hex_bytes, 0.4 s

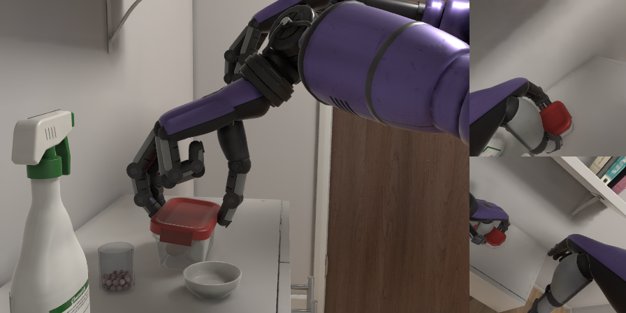R 98 33 1112, 0 100 0, -99 0 11, 168, tips 26 -18 216, 37 182 218, 7 183 219, -22 184 213, -49 181 180. L -75 233 817, -12 99 3, 99 12 -11, 92, tips 27 -22 218, 42 -140 219, 11 -140 219, -17 -75 98, -39 -74 89. Camera 312, 0 17 99, 100 -1 0

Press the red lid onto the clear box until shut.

8007FF8008008008000008008008008008008008008008008008008008008008008027F98606997FB8078A9800800800800800800800800800800800800800800800
